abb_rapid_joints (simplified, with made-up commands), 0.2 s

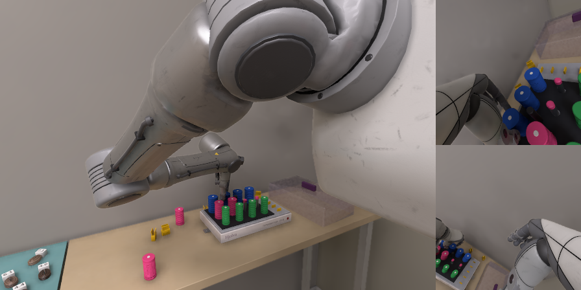R joints 91 72 -46 122 -95 99 -111, 485 -180 530, 0 0 -100, 100 0 0, 104, tips 9 -10 133, 25 112 135, 7 113 135, -11 113 131. L joints 49 30 -68 98 31 -58 45, 645 -2 96, 0 0 -100, -81 58 0, 23, tips 14 -23 134, 17 -75 136, 7 -48 68, -11 -47 60. Torso joints 826. Base. Camera -109 379 466, 88 -42 -21, -43 -90 -2
T_ROB_R: MoveAbsJ [90.6,72.1,-46.2,121.7,-94.9,98.6,-111.1], v10, fine, tool0;
T_ROB_R: g_MoveTo 103.7;
T_ROB_R: Set_thumb [8.8,-10.0,133.1];
T_ROB_R: Set_index [24.9,112.2,134.9];
T_ROB_R: Set_middle [6.5,112.7,135.3];
T_ROB_R: Set_ring [-11.4,113.1,131.4];
T_ROB_L: MoveAbsJ [49.0,30.4,-68.0,97.9,30.9,-58.2,44.8], v10, fine, tool0;
T_ROB_L: g_MoveTo 22.8;
T_ROB_L: Set_thumb [14.0,-22.8,134.0];
T_ROB_L: Set_index [16.6,-75.1,135.6];
T_ROB_L: Set_middle [7.2,-48.4,67.7];
T_ROB_L: Set_ring [-10.7,-47.0,60.1];
Set_torso [826.4];
Set_base [0.0,0.0,0.0];

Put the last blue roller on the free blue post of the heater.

T_ROB_L: MoveAbsJ [49.2,30.7,-67.9,98.5,31.1,-58.7,45.0], v20, fine, tool0;
T_ROB_L: g_MoveTo 29.7;
T_ROB_L: Set_thumb [13.1,-19.0,134.0];
T_ROB_L: Set_index [16.6,-81.2,135.6];
T_ROB_L: Set_middle [7.2,-47.4,72.7];
T_ROB_L: Set_ring [-10.7,-44.6,65.1];
Set_base [0.0,0.1,0.0];
